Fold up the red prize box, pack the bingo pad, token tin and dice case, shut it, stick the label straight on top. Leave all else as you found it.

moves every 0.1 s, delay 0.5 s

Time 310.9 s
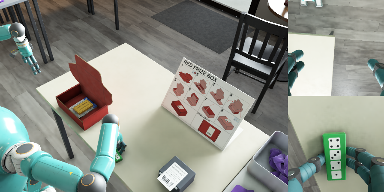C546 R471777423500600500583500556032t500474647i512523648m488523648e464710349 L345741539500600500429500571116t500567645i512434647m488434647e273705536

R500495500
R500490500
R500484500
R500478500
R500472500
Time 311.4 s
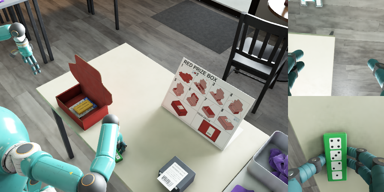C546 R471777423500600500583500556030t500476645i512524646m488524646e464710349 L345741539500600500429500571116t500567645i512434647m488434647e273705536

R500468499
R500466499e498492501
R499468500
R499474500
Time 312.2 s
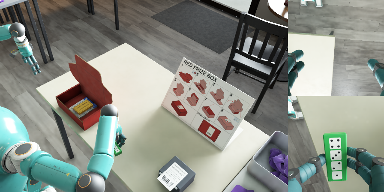C546 R471760422500600500583500556030t500476645i512524647m488524646e462707349 L345741539500600500429500571116t500567645i512434647m488434647e273705536

hold
R495499509500495500500
R488498519500489500500
R481497529500482500500
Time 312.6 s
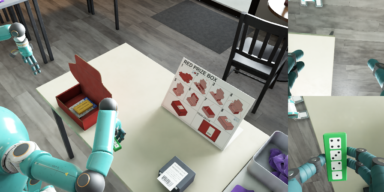C546 R471753422500600500583500556030t500476645i512524647m488524646e462706350 L345741539500600500429500571116t500567645i512434647m488434647e273705536

R477496535500477500500
R475496538500475500500e512495539
R474497538500474500500
R475497537500475500500
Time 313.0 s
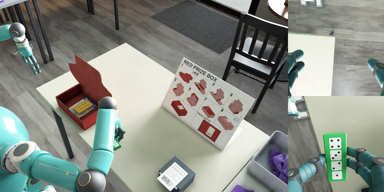C546 R470752424500600500582500558030t500476645i512524647m488524646e463706351 L345741539500600500429500571116t500567645i512434647m488434647e273705536

R476498536500475500500
R476499535500475500500
R476499534500475500500
R477499532500475500500e499498538
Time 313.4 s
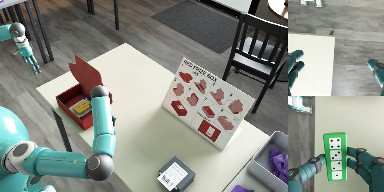C546 R459751440500600500556500583030t500476645i512524647m488524646e468705365 L345741539500600500429500571116t500567645i512434647m488434647e273705536

R477499532501475500500e497498536
R475500534501475500500e494498540
R473500537500475500500
R470502539500476500500 L500500500
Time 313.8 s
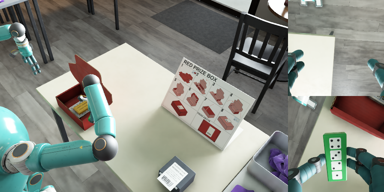C546 R450750453500600500526500597030t500476645i512524647m488524646e471704383 L345741539500600500429500571116t500567645i512434647m488434647e273705536

R468503539500476500500
R469504539500476500500
R472505536500476500500
R479506528501475500500
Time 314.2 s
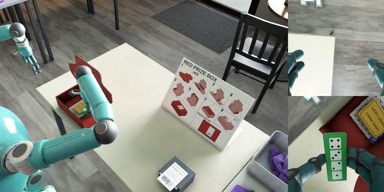C546 R439750467500600500488500599030t500476645i512524647m488524646e469703400 L345741539500600500429500571116t500567645i512434647m488434647e273705536

R487510519501477500500e490505519
R496526512501486500500e498513509
R502541507500495500500e503520504
R503538503
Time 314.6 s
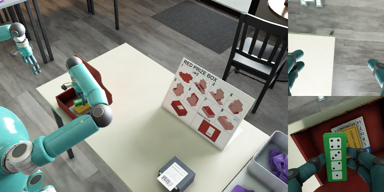C546 R424751486500600499450501586030t500476645i512524647m488524646e463705421 L345741539500600500429500571116t500567645i512434647m488434647e273705536

R502525501
R500516500
R500510500
R500505499
